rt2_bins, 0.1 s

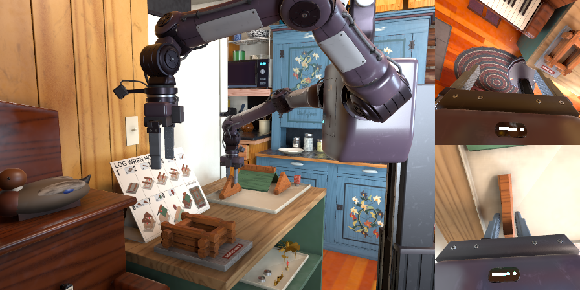R 449 -630 77, 0 0 -100, -90 44 0, 28. L 553 306 362, 0 0 -100, 0 -100 0, 110. Base. Camera 367 1043 499, 9 -99 -14, -100 -9 -1

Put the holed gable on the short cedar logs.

0 128 128 128 128 128 128 254 128 128 128 128 128 128 0 128 128 128
